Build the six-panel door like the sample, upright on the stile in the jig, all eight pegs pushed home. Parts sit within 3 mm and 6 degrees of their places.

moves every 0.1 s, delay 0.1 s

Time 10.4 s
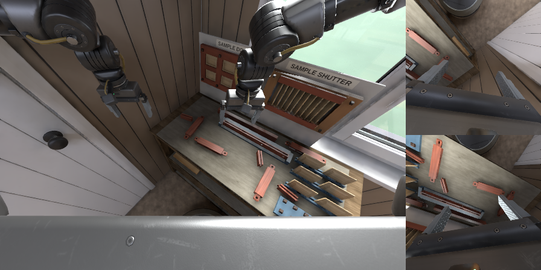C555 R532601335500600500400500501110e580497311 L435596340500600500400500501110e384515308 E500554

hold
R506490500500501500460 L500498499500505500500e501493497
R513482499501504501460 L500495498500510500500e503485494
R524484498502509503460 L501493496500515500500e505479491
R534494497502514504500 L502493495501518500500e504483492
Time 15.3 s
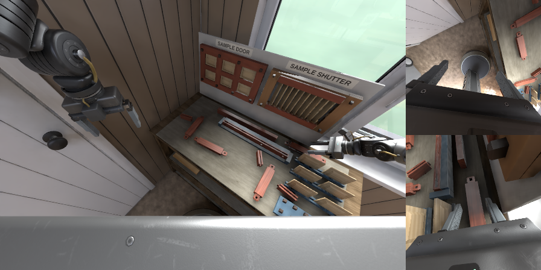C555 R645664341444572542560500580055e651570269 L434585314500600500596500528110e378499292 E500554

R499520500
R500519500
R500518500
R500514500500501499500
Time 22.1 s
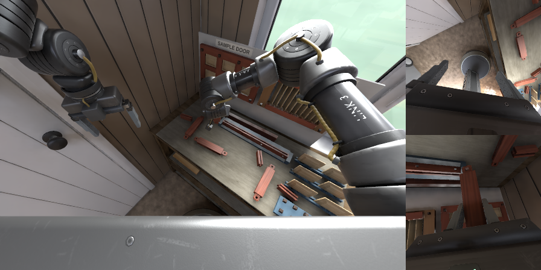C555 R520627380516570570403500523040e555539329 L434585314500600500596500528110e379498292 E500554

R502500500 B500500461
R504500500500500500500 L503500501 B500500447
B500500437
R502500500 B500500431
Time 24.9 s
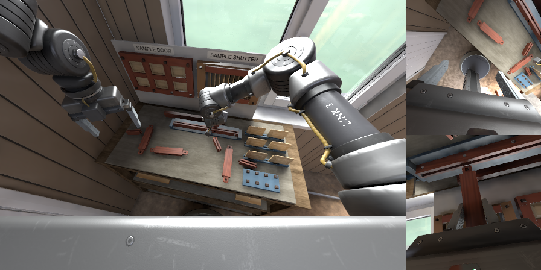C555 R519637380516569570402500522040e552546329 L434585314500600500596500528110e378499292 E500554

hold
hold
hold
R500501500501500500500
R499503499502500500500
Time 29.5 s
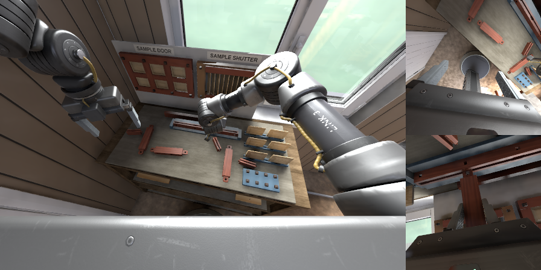C555 R519644380516565575403499522040e549554330 L434585315500600501596500528110e378499293 E500554

hold
R500501500498500499500
R500494500
R500492501
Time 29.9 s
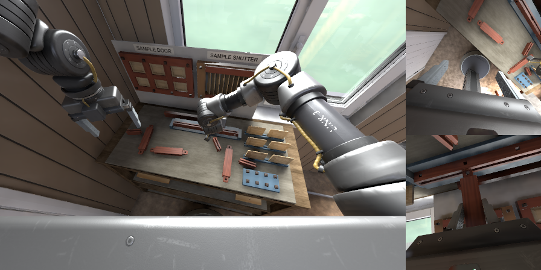C555 R519644379517565574403500522040e549553329 L434585314500600500596500528110e378499292 E500554

hold
hold
hold
R501501500
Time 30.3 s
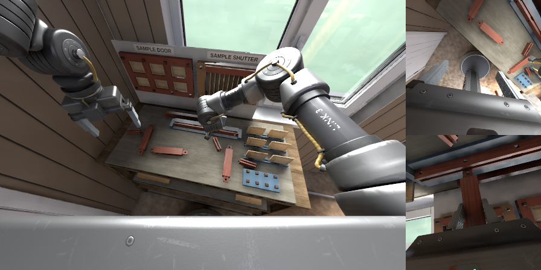C555 R519642379517566573403500522040e549551330 L434585314500600500596500528110e378499292 E500554

R501502501499501500500
R501504501
R500506500
R500507500
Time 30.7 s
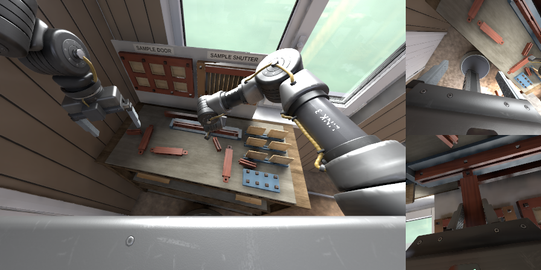C555 R519644379518567572403501523040e549552329 L434585314500600500596500528110e378499292 E500554

R500506500
R500504500
hold
hold
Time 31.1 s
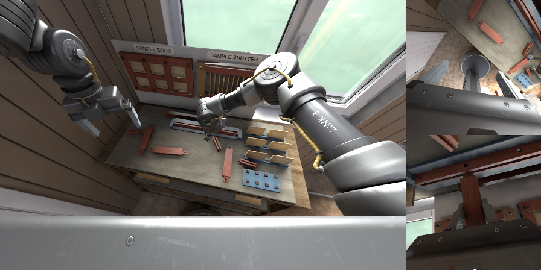C555 R519646379518567572403501523040e549554329 L434585314500600500596500528110e378499292 E500554

hold
R501505500
R500510500
R500512500
R500511500
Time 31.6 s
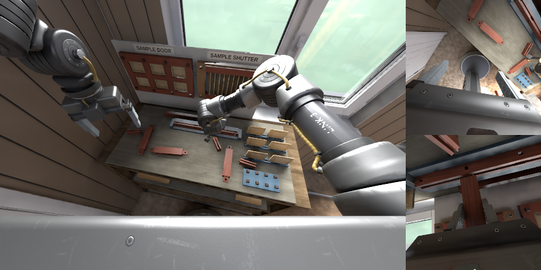C555 R519649379518567573403501523040e549556329 L434585314500600500596500528110e378499292 E500554

R500506500
R500503500
hold
hold
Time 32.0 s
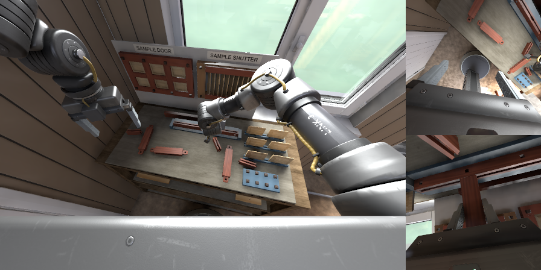C555 R519650380518566573403500523040e548558329 L434585314500600500596500528110e378499292 E500554

R500502500
R500501500499500500516
hold
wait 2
R500498498 L500500501500500500460
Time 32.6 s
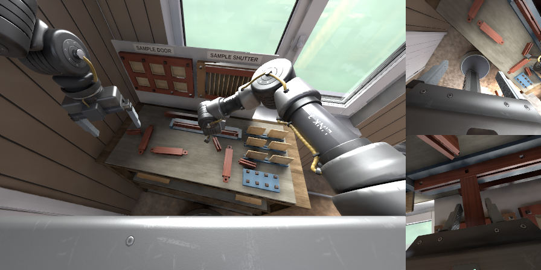C555 R519650380518567572403501523056e548557329 L434585314500600500596500528110e378499292 E500554

R498491491 L496503507500501500460
R497483483 L493509515500501500460
R499479477500503503500 L489521523499503500460
R503480477500508506500e496484500 L487533527499505500462
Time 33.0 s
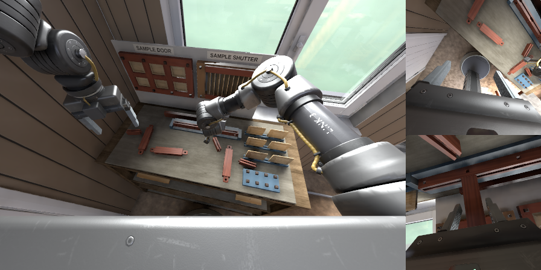C555 R518647376517567572403500523056e548555329 L433587317500600500596500527092e378500293 E500554

R508484481499512509500e497480499 L486541529499506500500
R512487485499514511500e498477499 L487544529499506500500
R515488487499516512500e504477499 L487544529499507500500
R515489488499516512500e506480499 L487545527499507501500
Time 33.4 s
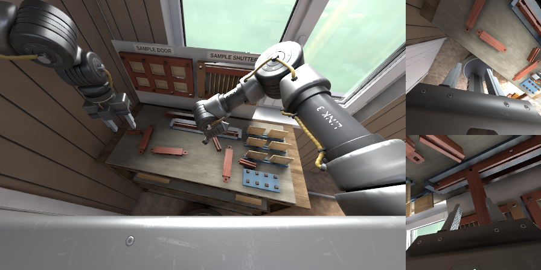C555 R521640368519569569408489537056e547547329 L428603329500600497598500519054e378512302 E500554

R514489490499516512500e505478498 L488545527499507500500
R514489490499516512500e507479498 L488546527499507500500e502536518
R514490490499516511500e509482499 L488546526500507500500e504538517
R513489490499516511500e506479497 L488547526499507500500
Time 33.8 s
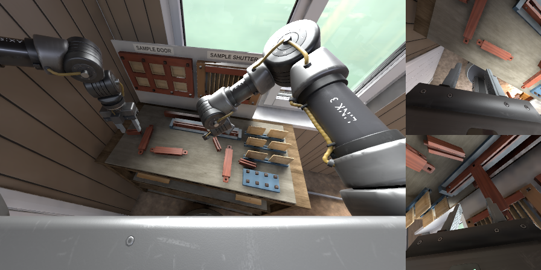C555 R527635363522574564422474557056e550538328 L422621341500600495600501509054e380524310 E500554

R513490490499516511500e508481497 L489546526499507500500e509536516
R513489490499517511500 L489546525499506500500e509538514
R514489490499517511500 L489547523500506500500
R513490490500516510500 L490546523500507500500e513538512
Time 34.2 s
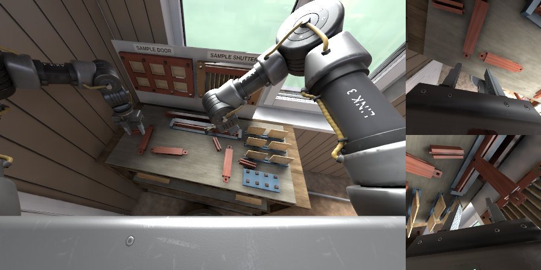C555 R532631359524578557443464574056e554531327 L418640351499600492600501500054e384540317 E500554

R512490490500516510500 L492542520500506500500e513538510
R511490490499517510500e511484496 L494537515500504499500
R512489489499517510500e509480494 L496530511500502499500
R512489489500517510500e511481494 L497522506500501500500
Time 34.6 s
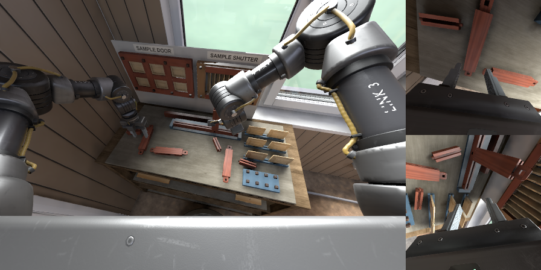C555 R537627354525582551468457584056e560526326 L414658359499600491600500492054e389555321 E500554

R511489489500517510500 L499511503
R511489488499517509500
R511489489499517509500
R511489489500517509500 L500500500
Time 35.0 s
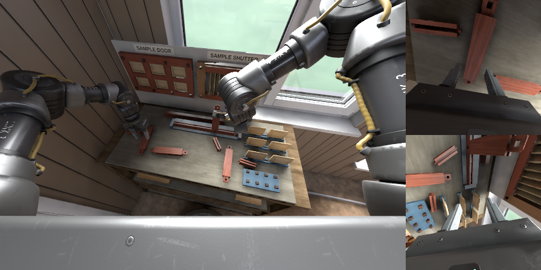C555 R542622350525586545496455589056e566519324 L413664361499600491600500491054e392559322 E500554

R510489489500517509500 L500500500
R509489488499518509500
R509489488499518509500
R509489489499517508500
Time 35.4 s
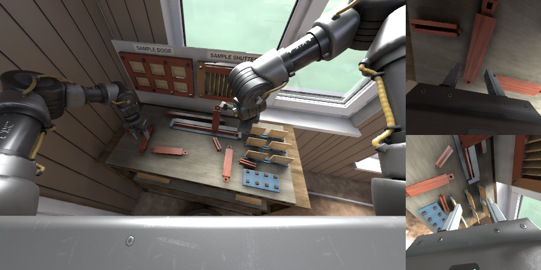C555 R546617345524589538525456586056e574515322 L413665361499600491600500491054e392559322 E500554

R509488488499518508500
R508488487499518508500
R508488488499518508500
R508489488499517508500e517489490
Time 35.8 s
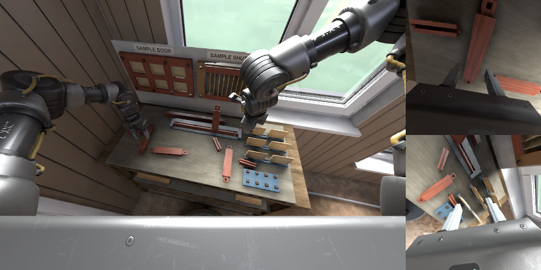C555 R550612340522592532551462577056e582511319 L413664361499600491600500491054e392559322 E500554

R508489488499518508500
R508488487499518507500
R507488487498518507500
R507488487498518507500
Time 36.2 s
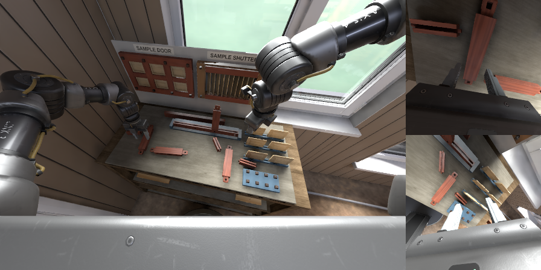C555 R553608335518595525573470561056e589507314 L413665361499600491600500491054e392559322 E500554

R507488487498518507500
R507488487498518507500
R507488486498519506500
R506488487497518506500
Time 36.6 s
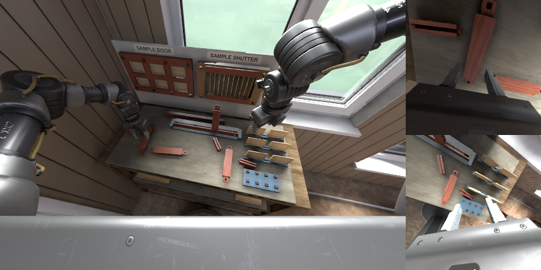C555 R556603329514597519589480540056e598504309 L413665361499600491600500491054e392559322 E500554

R506487486497518506500
R506487486497519506500e518492484
R507487486497519505500
R507486486497518505500
